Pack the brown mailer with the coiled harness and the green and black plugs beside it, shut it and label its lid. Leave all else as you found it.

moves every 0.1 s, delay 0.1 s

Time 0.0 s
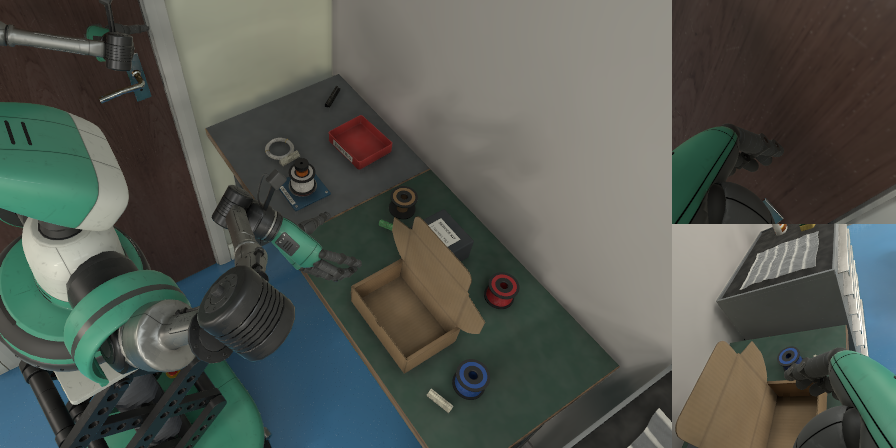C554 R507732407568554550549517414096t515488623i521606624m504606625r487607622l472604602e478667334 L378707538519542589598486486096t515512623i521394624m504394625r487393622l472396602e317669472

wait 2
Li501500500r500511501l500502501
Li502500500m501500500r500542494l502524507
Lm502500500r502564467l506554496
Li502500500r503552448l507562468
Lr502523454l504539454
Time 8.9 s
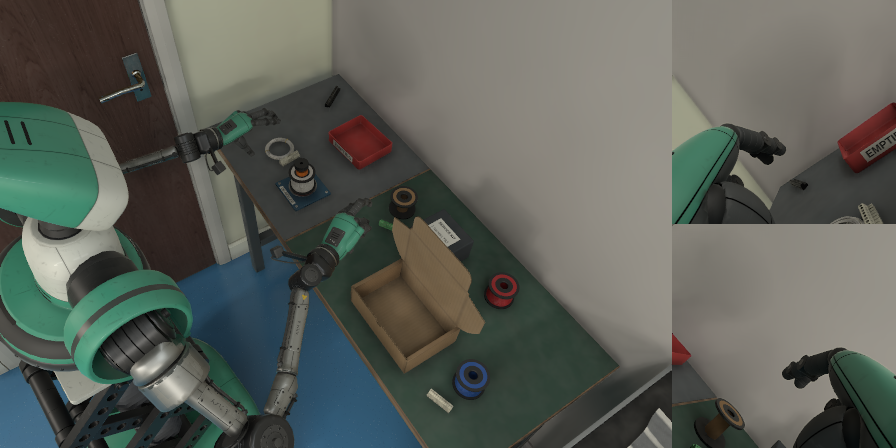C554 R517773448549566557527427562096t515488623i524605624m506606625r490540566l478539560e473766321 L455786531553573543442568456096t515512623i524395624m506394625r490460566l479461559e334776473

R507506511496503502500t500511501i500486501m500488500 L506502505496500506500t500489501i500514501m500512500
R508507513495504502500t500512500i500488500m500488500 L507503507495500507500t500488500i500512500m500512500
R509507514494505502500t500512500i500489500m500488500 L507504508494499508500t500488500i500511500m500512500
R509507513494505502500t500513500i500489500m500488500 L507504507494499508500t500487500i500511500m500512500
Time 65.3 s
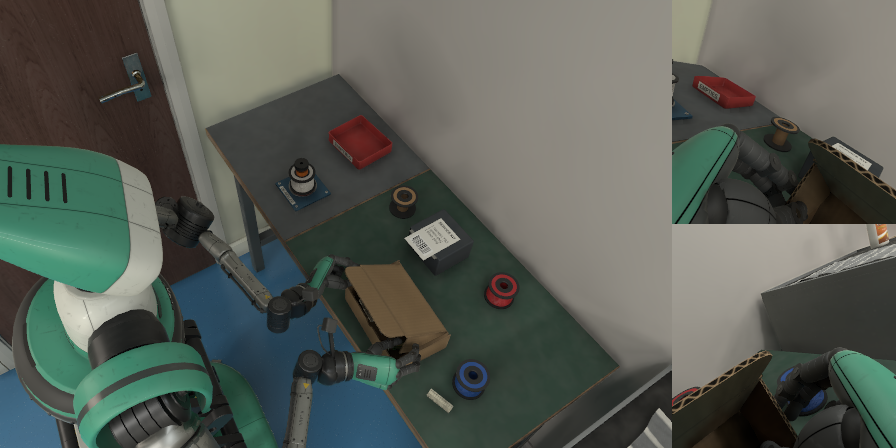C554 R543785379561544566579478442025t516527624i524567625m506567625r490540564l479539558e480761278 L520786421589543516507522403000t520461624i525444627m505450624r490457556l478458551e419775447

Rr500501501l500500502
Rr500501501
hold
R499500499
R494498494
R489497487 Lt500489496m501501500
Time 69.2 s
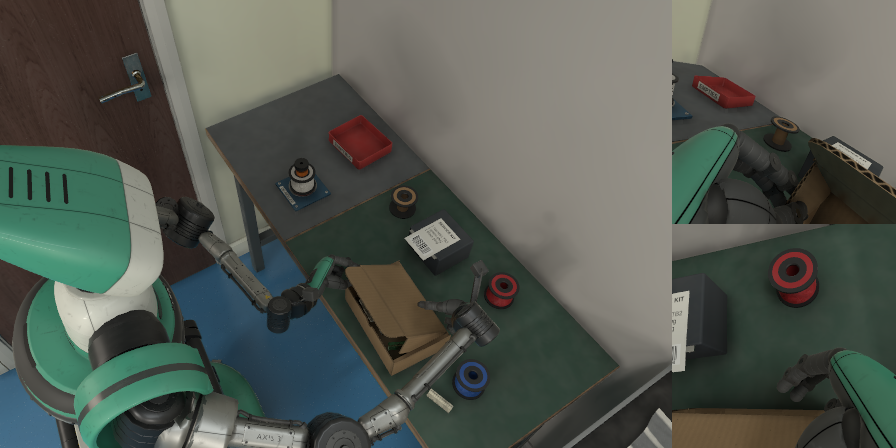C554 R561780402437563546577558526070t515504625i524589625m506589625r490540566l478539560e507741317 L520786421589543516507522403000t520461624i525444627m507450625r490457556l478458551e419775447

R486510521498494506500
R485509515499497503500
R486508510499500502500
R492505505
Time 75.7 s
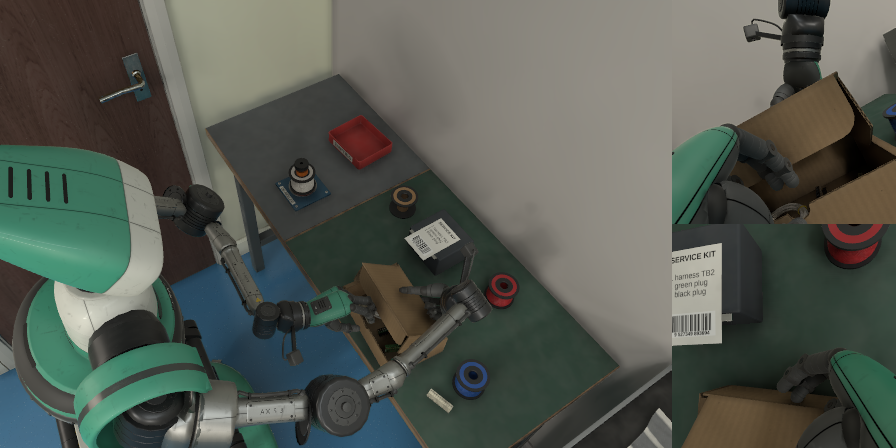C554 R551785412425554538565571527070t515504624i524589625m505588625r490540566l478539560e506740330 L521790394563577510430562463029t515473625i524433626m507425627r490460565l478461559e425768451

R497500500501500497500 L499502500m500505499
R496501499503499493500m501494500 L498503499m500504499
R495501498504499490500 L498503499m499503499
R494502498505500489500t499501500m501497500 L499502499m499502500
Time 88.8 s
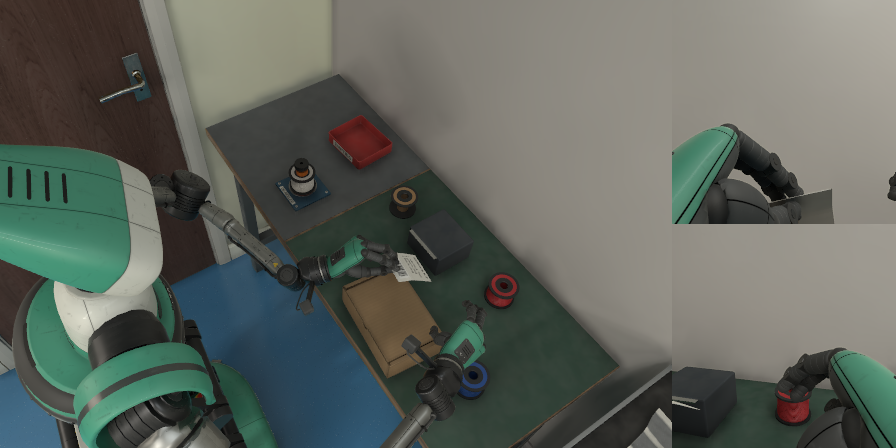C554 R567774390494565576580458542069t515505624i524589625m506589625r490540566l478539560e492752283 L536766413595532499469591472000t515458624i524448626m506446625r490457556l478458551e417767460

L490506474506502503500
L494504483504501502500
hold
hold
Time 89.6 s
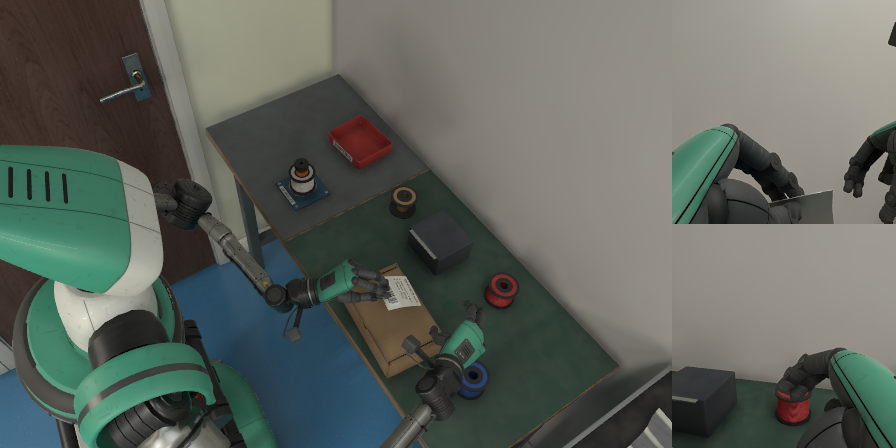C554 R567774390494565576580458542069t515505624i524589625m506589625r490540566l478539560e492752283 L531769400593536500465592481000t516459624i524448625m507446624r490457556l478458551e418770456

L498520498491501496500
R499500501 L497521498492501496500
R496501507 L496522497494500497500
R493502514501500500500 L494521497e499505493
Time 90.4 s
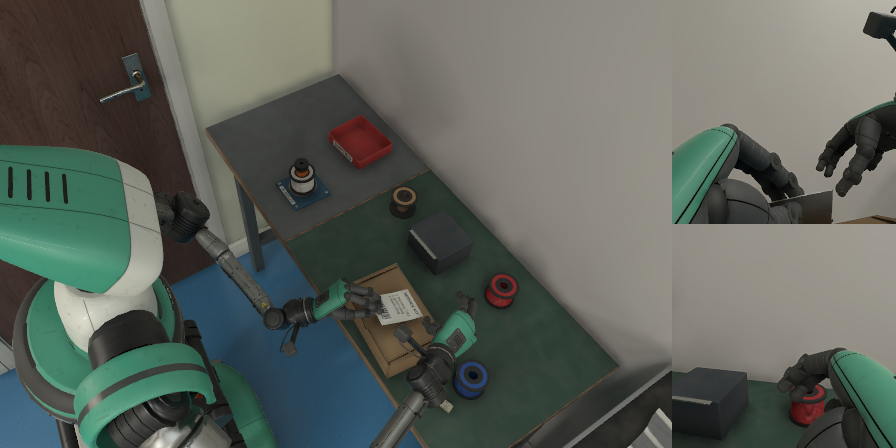C554 R563776398494564577581458542069t515505624i524589625m506589625r490540566l478539560e493752285 L529785398595530494470590468000t516459624i524448625m507446624r490457556l478458551e416775450

R489504522e507497509
R489504522
R491503520
R492504516
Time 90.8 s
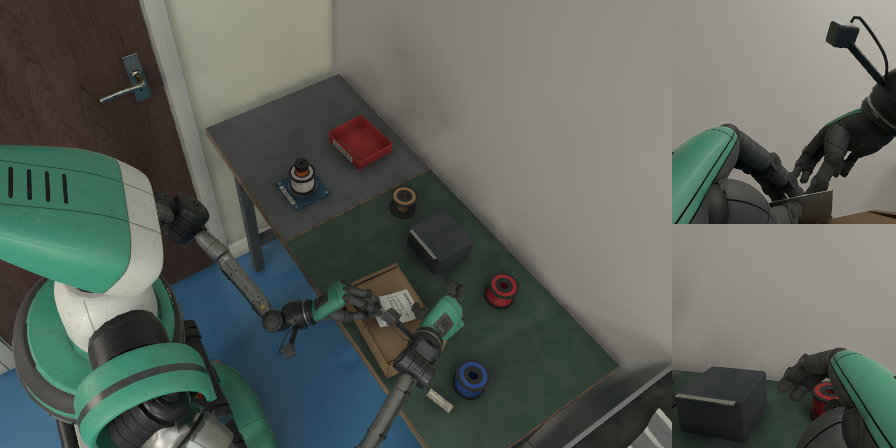C554 R558777407493564577580458542069t515505624i524589625m506589625r490540566l478539560e496751289 L528785398595530495470590468000t516459624i524448625m507446624r490457556l478458551e416775450

R495502509
hold
hold
R500500500
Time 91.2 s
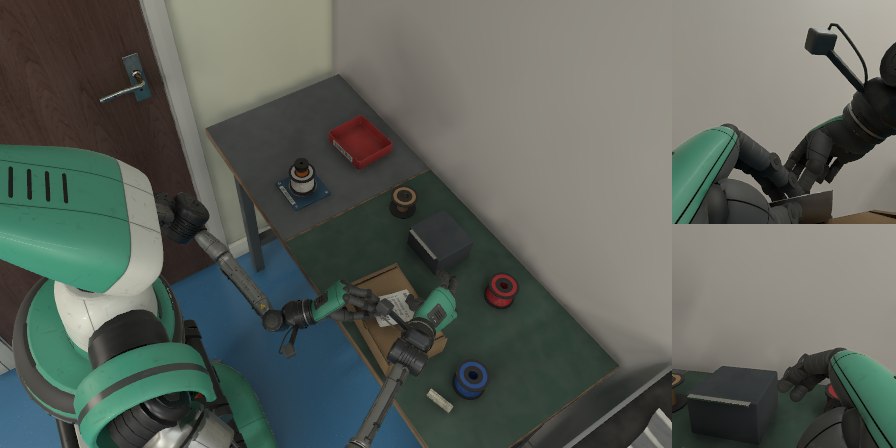C554 R556778412493564577580458542069t515505624i524589625m506589625r490540566l478539560e495754292 L528785398595530495470590468000t516459624i524448625m507446624r490457556l478458551e416775450

R500501500 Lt501495499i499504499m499502500
R499505500 Lt500498500i500501500m500501500
R498509499 Lt500501500i500499500m500499500
R498512499 Lt500501500
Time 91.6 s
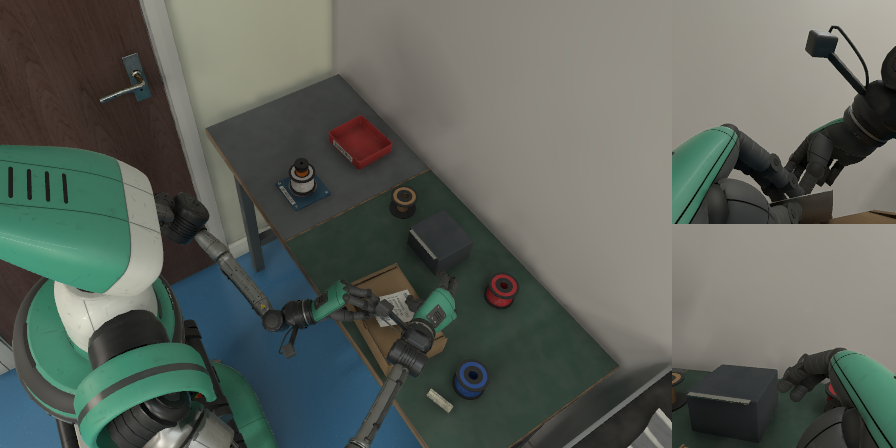C554 R556780412493564577580458542069t515505624i524589625m506589625r490540566l478539560e495754292 L528785398595530495470590468000t515459624i524448626m506445625r490457556l478458551e416775450

R499512499500500499500 Lt500502499i500498499m500498499
R499512499 Lt500503500i500497500m500497500
R498512499 Lt500507500i500492500m500494500r500501501l500501501
R498510500t497497500 Lt500509500i500491500m500494501r500500503
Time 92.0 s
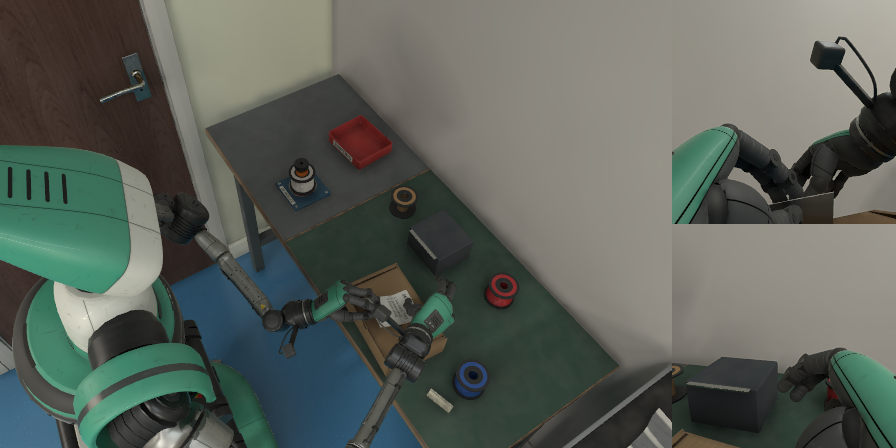C554 R555784411494563577580457542066t519508624i524589625m506589625r490540566l478539560e495755292 L528785398595530495470590468003t515462624i524445625m506443624r490457556l478458551e416775450

Rt494495500 Lt501509500i500493500r500501504l500501504
Rt492493500 Lt501507500r500503504l500501504
Rt490492500 Lr500502506l501501506
Rt489491500
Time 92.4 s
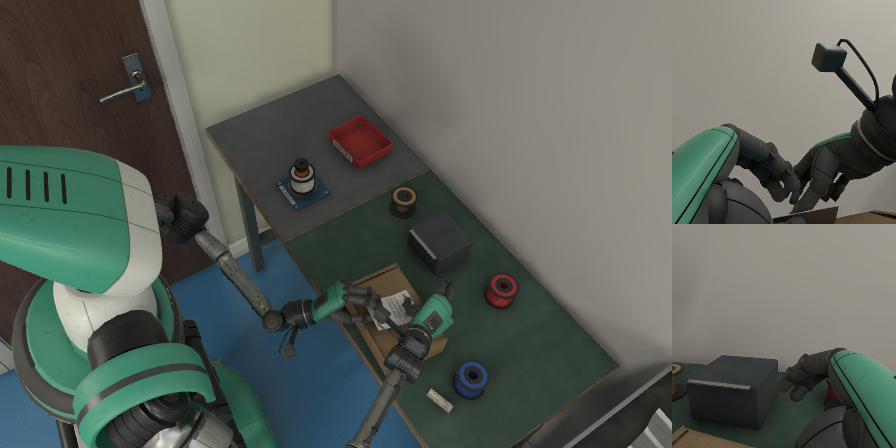C554 R555784411494563577580457542065t521509624i524589625m506589625r490540566l478539560e495755292 L528785398595530495470590468019t514472624i524438625m506438625r490459561l478460555e416775450

Rt488490500 Lt502500500l501501504
R500509501t487489499 L496500498t502499500r500500502l500500502
R499510501t486488498 L492500496t502498500
R499511500t485488498 L488501494t503496500r500500501
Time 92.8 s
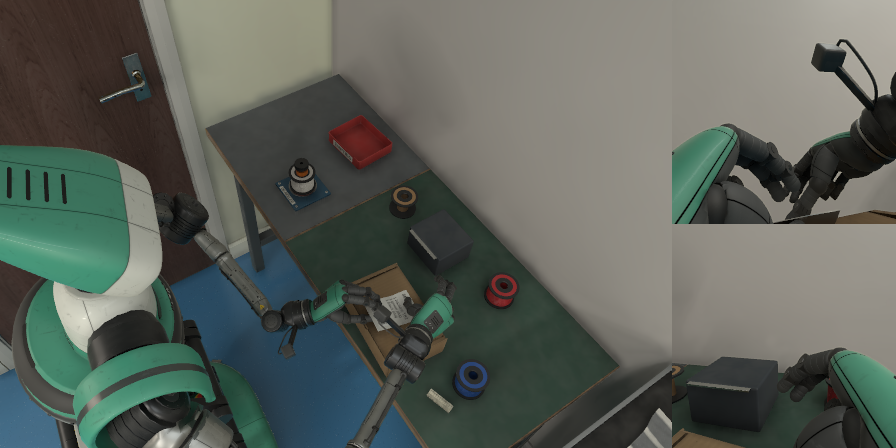C554 R555784411493563577580457541067t521507625i524589625m506589625r490540566l478539560e495754292 L527785398595529495470590468021t514474624i524437625m506438625r490460565l479461559e415775450

Rt484489498 L486501493t504496500
Rt482490497 L484499492t506496500
Rt481490497 L484499496t501497500
Rt480490497 L483498499501498502500
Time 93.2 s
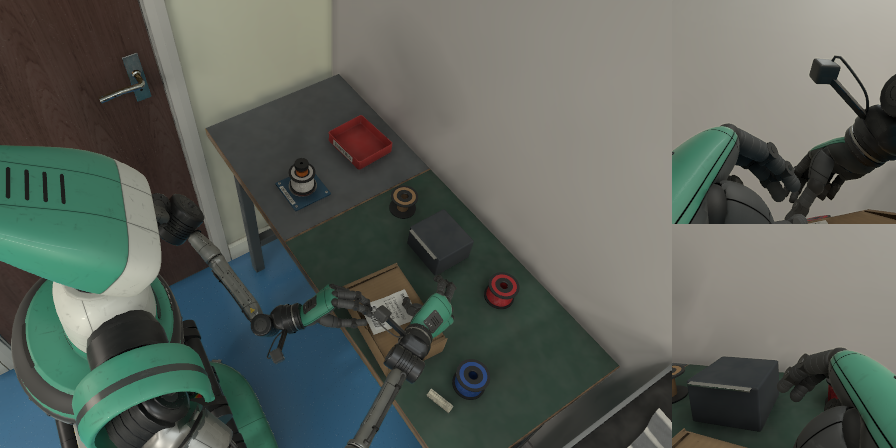C554 R555784411493563577581458541068t520506625i524589625m506589625r490540566l478539560e495754292 L521785395595529495470590468017t517470624i524437625m506438625r490460566l478461559e412776450

R500511500t479489496 L482495502503496504500
R498504499t478490496 L485493505505493507500t499500500
R497497498t478490496 L491492507506490510500e494502501
R491493494t480490496 L494492507507488511500e498502497
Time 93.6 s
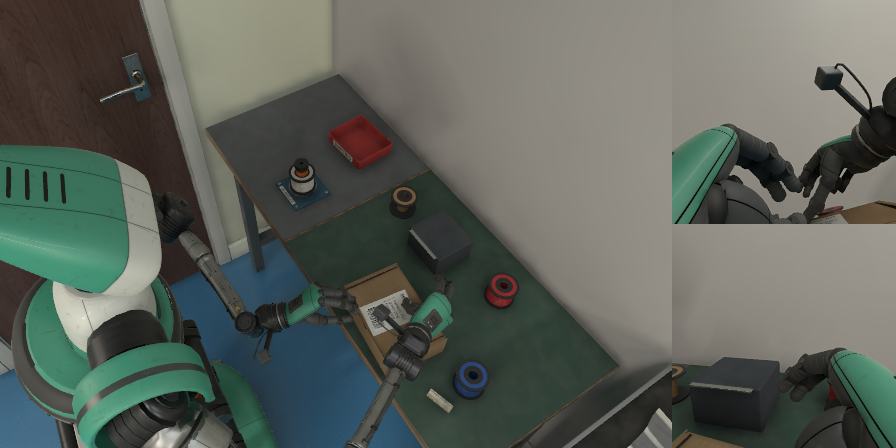C554 R555783412493563577581458541070t514504624i524589625m506589625r490540566l478539560e495755292 L514783396593537503466589470016t516469624i524437625m506438625r490460566l478461559e407778452

R484493491 L495492507507488512500e500503495
R481501490t493494497 L494492507507489512500
R483509492t499496499 L494491509507489512500
R489516495t502498500 L493489514506490513500
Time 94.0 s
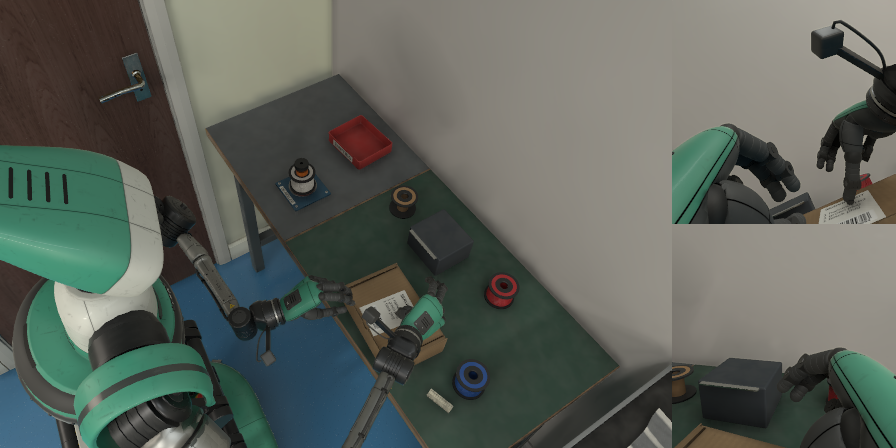C554 R549781408494564577580457541073t501501622i524589625m506589625r490540566l478539560e490758288 L511781400583551522455585472016t515469624i524437625m506438625r490460566l478461559e407779450

R494521498t503496500 L492487519504492515500
R496520501t505493500 L492485527499496515500
R497517503t505491500 L493483532493501513500e490489524
R497508505t504488500 L495485530492503509500
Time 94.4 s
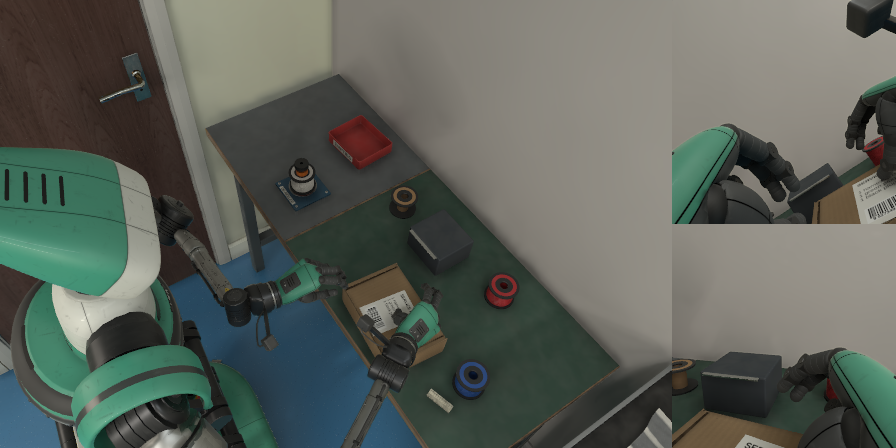C554 R548783405494564577580457542063t509511623i524589625m506589625r490540566l478539560e489758286 L507775409569566530441575469016t515469624i524437625m506438625r490460566l478461559e406779451

R495498505t503487500 L497488523494503507500
R488491499t502487499 L498493512496502504500
R483489492 L498496503
R482497490t501502501 L499499499
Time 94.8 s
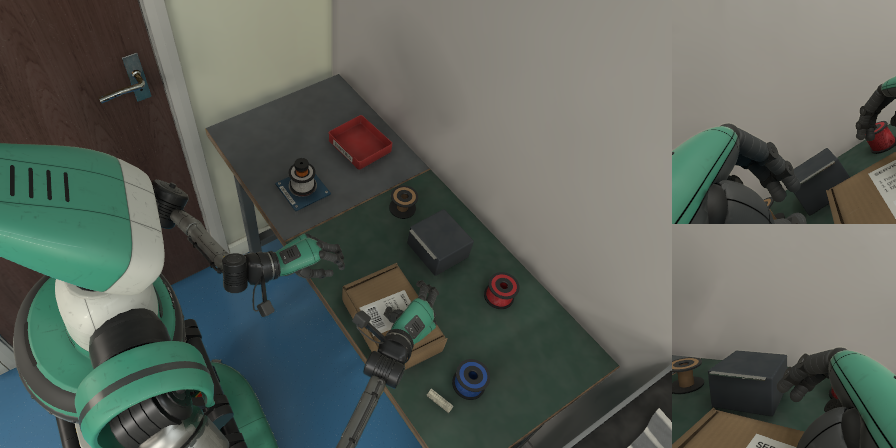C554 R544782406494564576580458542075t514499623i524589625m506589625r490540566l478539560e487760285 L505771417564574521434567466016t515469624i524437625m506438625r490460566l478461559e402774460

R484507492t501505501
R490514496
R495516499t500503501
R498512500
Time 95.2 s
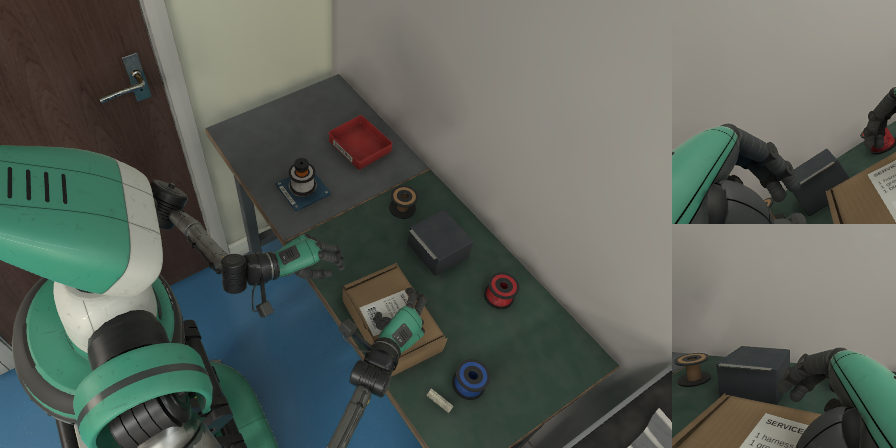C554 R539784403494564577580457541069t517505624i524589625m506589625r490540566l478539560e482762281 L505771416564574522434567466016t515469624i524437625m506438625r490460566l478461559e402774460

hold
Rt493495500
R501507501499500500500t491493499
Rt490492499
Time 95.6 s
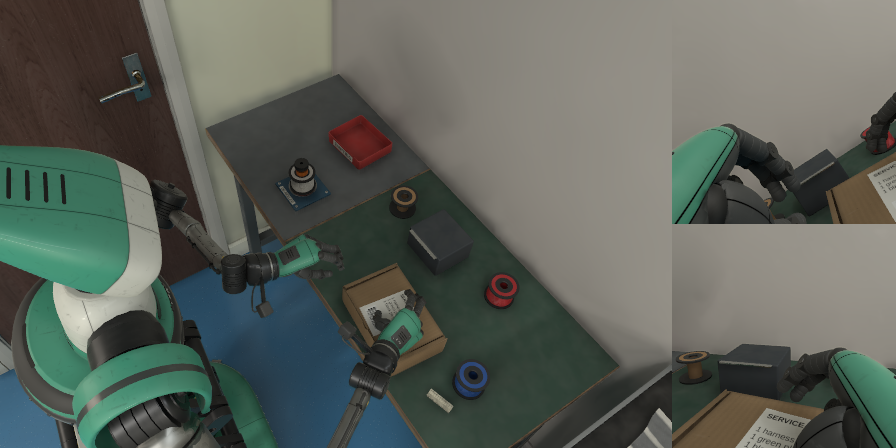C554 R539785402494563577580457542065t521509625i524589625m506589625r490540566l478539560e482762281 L505771416564574522434567466016t515469624i524437625m506438625r490460566l478461559e402774460

Rt489491499
Rt488491499
Rt487490499
Rt486489499
Rt485489498 L502500501
Rt485488498
Rt484488497
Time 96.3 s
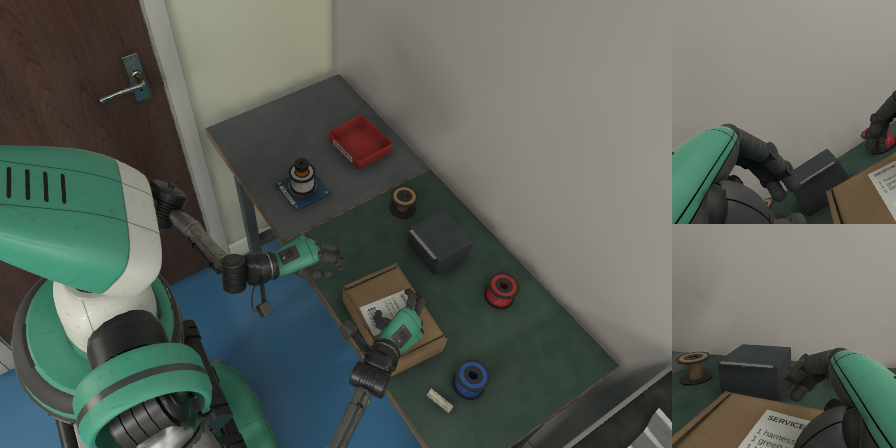C554 R539785403493563577581458542066t519508625i524589625m506589625r490540566l478539560e482762281 L505771416564574522434567466016t515469624i524437625m506438625r490460566l478461559e402774460

Rt483487497
Rt483487497
R500506499t482487497 Lt500505500i500495500m500495500
R500499499t482487496 Lt500511500i500489500m500489500
R501489498t482486496 Lt500516500i500485500m500484500
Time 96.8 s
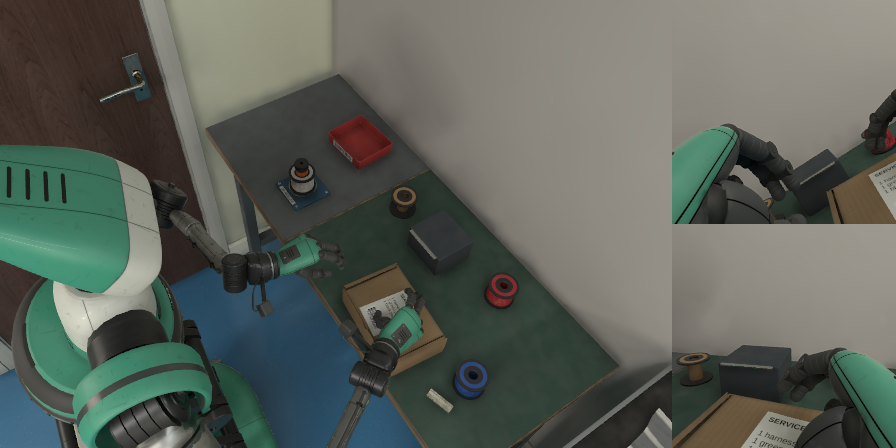C554 R538784403493563577581458541068t516506625i524589625m506589625r490540566l478539560e482762281 L505771417564574522434567466021t515471625i524435625m507435625r490460566l478461559e402774460

R502480496 Lt500518500i500483500m500483500
R505474489t493494498 Lm500488500
R508473479t509506502 Lt500507500
R511475469t513510503
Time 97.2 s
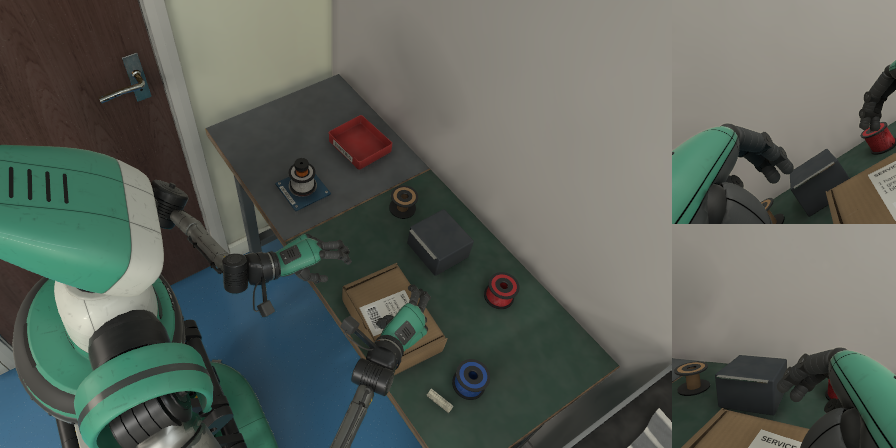C554 R540776399494564577580458542080t500494621i524589625m506589625r490540566l478539560e483759278 L505771417564574522434567466058t515490625i524417625m507417625r490460566l478461559e402774460

R512478463t513509502
R513481462t507505501
R513483465
R510485471
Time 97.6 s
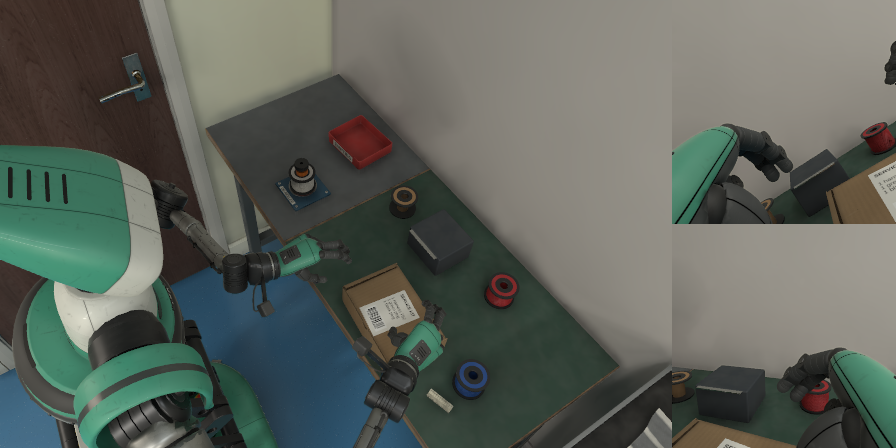C554 R545767384494564576580457542070t514503624i524589625m506589625r490540566l478539560e485740267 L505771417564574522434567466060t515491625i524416625m507416625r490460566l478461559e402774460

R506489480
R503493488
hold
hold
